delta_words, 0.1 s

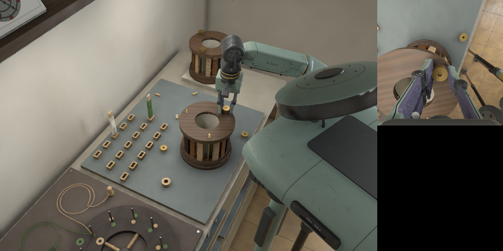R 134 855 918, 0 100 0, 97 0 -26, 25. Base. Camera 1916, 0 72 70, 100 0 0

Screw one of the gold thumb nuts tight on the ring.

R near 1 cw 31 close 4 B500500500
